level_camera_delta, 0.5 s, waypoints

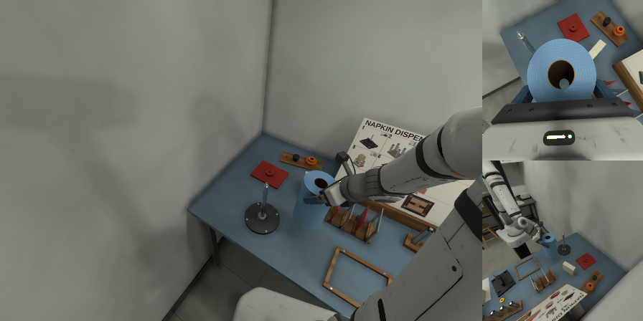R 252 558 408, -30 82 50, 85 -1 52, 100. Base. Camera 829, 0 71 70, 100 0 0

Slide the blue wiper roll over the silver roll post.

R463393512500502500497 B500500500
